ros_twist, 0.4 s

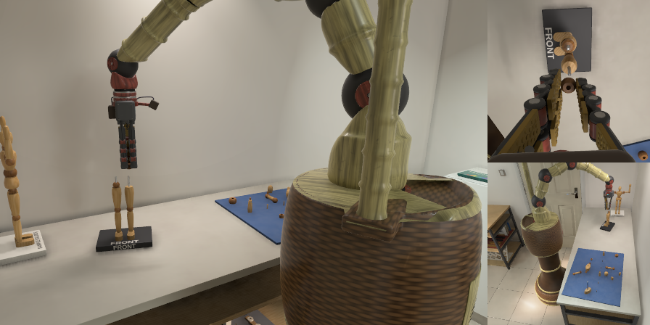R 706 68 1079, 0 -1 -100, 75 -67 1, 18. Base. Camera -144 776 1341, 52 -82 -24, -84 -54 3

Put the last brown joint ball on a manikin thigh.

twist: {linear: {x: 0.001, y: 0.005, z: -0.008}, angular: {x: 0.00, y: 0.00, z: 0.00}}
gripper: {position: 0.000}
cmd_vel: {linear: {x: 0.000, y: 0.000}, angular: {z: 0.000}}
